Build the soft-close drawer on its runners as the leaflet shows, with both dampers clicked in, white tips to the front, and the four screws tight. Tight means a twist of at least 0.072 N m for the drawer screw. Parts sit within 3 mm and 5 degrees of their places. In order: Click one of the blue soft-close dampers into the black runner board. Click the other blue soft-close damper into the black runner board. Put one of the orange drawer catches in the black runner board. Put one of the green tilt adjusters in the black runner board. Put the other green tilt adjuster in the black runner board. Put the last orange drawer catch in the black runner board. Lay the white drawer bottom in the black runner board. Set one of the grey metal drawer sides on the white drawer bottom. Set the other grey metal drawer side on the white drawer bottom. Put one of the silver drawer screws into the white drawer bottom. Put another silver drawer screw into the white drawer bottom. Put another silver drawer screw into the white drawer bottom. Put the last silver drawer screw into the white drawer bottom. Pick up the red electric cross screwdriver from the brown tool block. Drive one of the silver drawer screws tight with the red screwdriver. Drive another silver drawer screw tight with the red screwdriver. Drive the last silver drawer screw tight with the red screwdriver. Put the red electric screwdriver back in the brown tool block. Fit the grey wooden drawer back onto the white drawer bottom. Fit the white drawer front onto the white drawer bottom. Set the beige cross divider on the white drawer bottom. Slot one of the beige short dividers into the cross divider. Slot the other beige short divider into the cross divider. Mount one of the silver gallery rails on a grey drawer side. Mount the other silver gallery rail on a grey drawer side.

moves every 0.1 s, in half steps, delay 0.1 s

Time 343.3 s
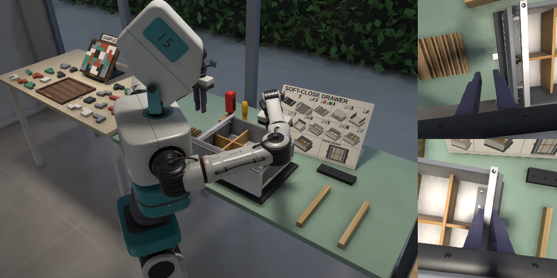C534 R560721561520595524579499438014e540660470 L478708616500600500577500437024e411663640

R493506508
R492506509
R494506510
R496506511
R493506512
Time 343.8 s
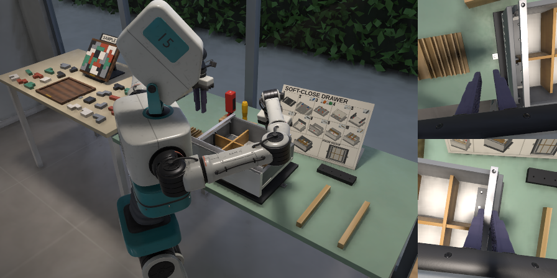C534 R560721561520595524578499438014e540660471 L478708616500600500577500436024e411663640

R495506513
R495506516
hold
R496506514
R501500503500500500500
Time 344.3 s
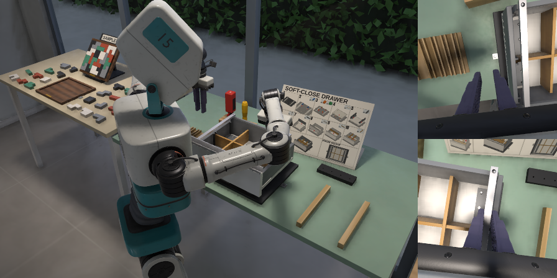C534 R560721562520595523578499438014e540660472 L478708616500600500577500436024e411663640

hold
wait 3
R500502504500500500515
R501502503500500500510
hold
hold
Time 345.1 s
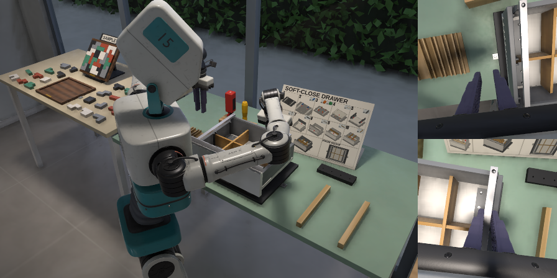C534 R560721562520595523578498437014e540659472 L478708616500600500577500437024e411663640

hold
hold
R499498502
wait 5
R501500498
hold
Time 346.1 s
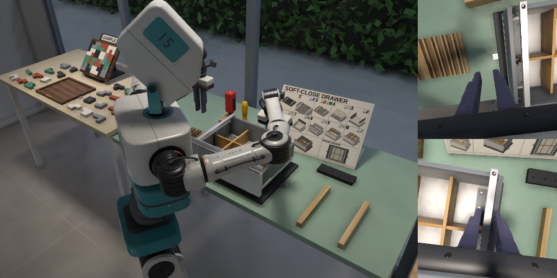C534 R560721562520595523578498438024e540659472 L478708616500600500577500437024e411663640

hold
hold
R500484500 L500484500500500500540
R499464495500498500500 L500468500500500500540
R496448472499492502500 L500450500500500500540
